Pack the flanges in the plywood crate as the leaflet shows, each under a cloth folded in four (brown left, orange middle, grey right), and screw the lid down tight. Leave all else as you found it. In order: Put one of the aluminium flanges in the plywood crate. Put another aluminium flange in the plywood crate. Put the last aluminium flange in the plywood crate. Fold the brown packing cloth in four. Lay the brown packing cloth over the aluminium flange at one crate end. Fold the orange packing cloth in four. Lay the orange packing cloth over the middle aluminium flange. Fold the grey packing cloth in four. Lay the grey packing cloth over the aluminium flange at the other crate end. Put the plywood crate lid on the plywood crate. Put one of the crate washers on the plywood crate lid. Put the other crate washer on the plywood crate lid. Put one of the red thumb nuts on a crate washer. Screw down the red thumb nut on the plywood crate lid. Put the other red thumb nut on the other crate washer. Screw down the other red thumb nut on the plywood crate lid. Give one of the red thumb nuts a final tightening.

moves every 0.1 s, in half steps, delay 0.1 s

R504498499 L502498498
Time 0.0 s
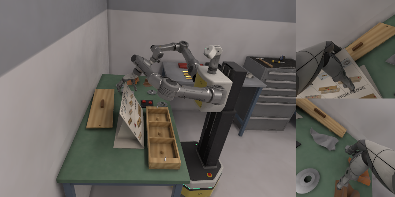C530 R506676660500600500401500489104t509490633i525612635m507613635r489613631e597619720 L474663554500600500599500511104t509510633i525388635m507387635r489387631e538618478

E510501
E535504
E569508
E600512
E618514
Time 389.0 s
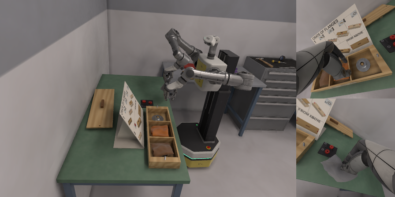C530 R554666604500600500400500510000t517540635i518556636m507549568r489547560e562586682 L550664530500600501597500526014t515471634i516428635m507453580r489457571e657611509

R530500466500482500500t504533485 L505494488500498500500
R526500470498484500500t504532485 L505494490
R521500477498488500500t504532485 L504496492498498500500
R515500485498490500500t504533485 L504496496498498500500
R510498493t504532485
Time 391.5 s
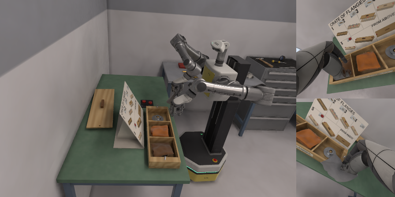C530 R565667548500600500400500496000t517540635i518556636m507549568r489547560e569587629 L556664479500600500596499528014t515471634i516428635m507453580r489457571e663611461

Rt504532485 B500533501
Rt504533485 B500523500
Rt504533485 B500512500
Rt504532485
Rt504532485
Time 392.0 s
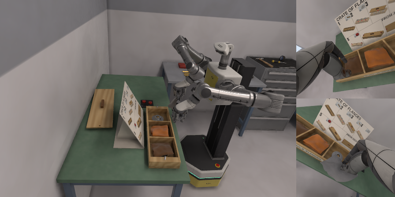C530 R566667537500600500400500496000t517540635i518556636m507549568r489547560e570587618 L557663469500600500596500528014t515471634i516428635m507453580r489457571e664611451

Rt504532485
Rt504533485
Rt504533485
Rt504532485
Rt504532485
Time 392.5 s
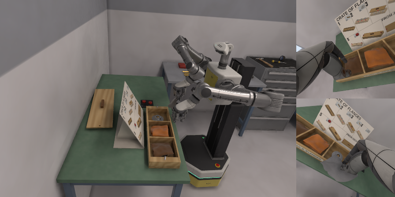C530 R566667537500600500400500496000t517540635i518556636m507549568r489547560e570587618 L557663469500600500596499528014t515471634i516428635m507453580r489457571e665611451

Rt504532485
Rt504533485
Rt504533485
Rt504532485
Rt504532485
Rt504532485
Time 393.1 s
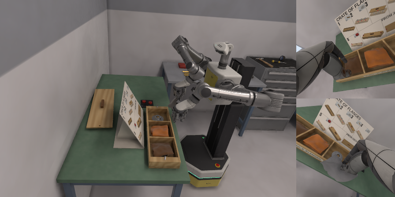C530 R566667537500600500400500496000t517540635i518556636m507549568r489547560e570587618 L557663469500600500596500528014t515471634i516428635m507453580r489457571e665611451

Rt504533485
Rt504533485
Rt504532485
R504500502t504532485
R508504503t504532485
R514508501t504533485
R518512501t504533485
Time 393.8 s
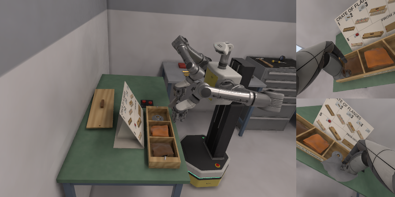C530 R567668537500600500400500496000t517540635i518556636m507549568r489547560e570587617 L557663469500600500596500528014t515471634i516428635m507453580r489457571e665611451

R520518499t504532485
R522524499t504532485
R516528501t504532485
R506530502t504533485
R494528502t504533485
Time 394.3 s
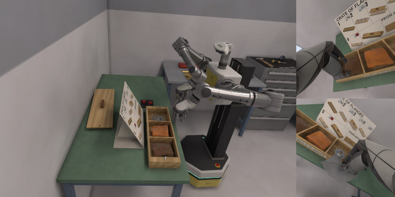C530 R571674537500600500400500496000t517540635i518556636m507549568r489547560e570590614 L557663469500600500596500528014t515471634i516428635m507453580r489457571e665611451

R486526501t504532485
R478524501t504532485
R474520500t504532485
R472516502t504533485
R470516502t504533485
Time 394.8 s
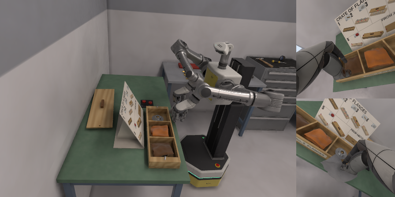C530 R566681536501600500400501496000t517540635i518556636m507549568r489547560e567595614 L557663469500600500596500528014t515471634i516428635m507453580r489457571e665611451

R470516502t504532485
R470514500t504532485
R468514500t504532485
R468514502500500502500t504533485
R468512502t504533485
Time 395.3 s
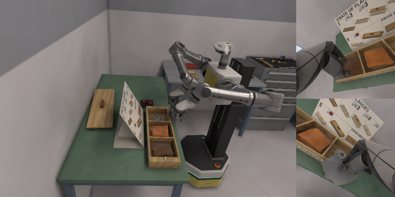C530 R557686536500600500400501496000t517540635i518556636m507549568r489547560e564599615 L557663469500600500596500528014t515471634i516428635m507453580r489457571e665611451

R468512500t504532485
R468512500t504532485
R468512502t504532485
R468512502t504533485
R468512500t504533485
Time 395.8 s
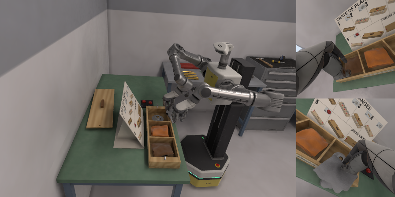C530 R547689536500600500400500496000t517540635i518556636m507549568r489547560e562603616 L557663469500600500596500528014t515471634i516428635m507453580r489457571e665611451

R468512500t504532485
R468512500t504532485
R468512502t504532485
R468512502t504533485
R468512502t504533485
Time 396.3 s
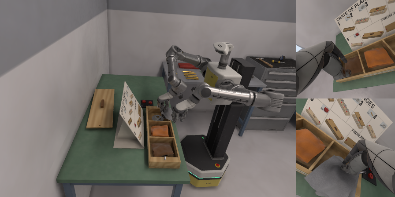C530 R538693536500600500400500496000t517540635i518556636m507549568r489547560e559608617 L557663469500600500596500528014t515471634i516428635m507453580r489457571e665611451

R470512500t504532485
R470512500t504532485
R470516500t504532485
R470518502t504533485
R470516500t504533485
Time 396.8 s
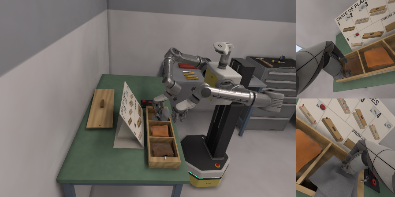C530 R529698535500600500400500496000t517540635i518556636m507549568r489547560e557613617 L557663469500600500596500528014t515471634i516428635m507453580r489457571e665611451

R474514500t504532485
R480514501t504532485
R486510501t504532485
R490508501t504533485
R494504504t504533485
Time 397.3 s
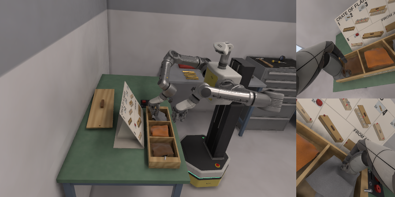C530 R523702535500600500400500496000t517540635i518556636m507549568r489547560e556617616 L557663469500600500596500528014t515471634i516428635m507453580r489457571e665611451

Rt504532485
Rt504532485
Rt504532485
Rt504533485
Rt504533485
Rt504532485
R504492502t504532485
R506484502t504532485
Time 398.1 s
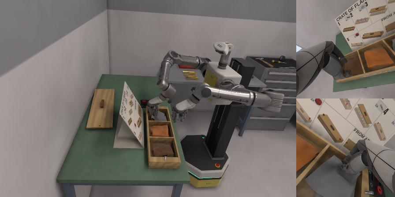C530 R523702535500600500400500496000t517540635i518556636m507549568r489547560e556617617 L557663469500600500596500528014t515471634i516428635m507453580r489457571e665611451

R510476503t504533485
R512466503t504533485
R514456501t504532485
R518448503t504532485
R520444505t504532485
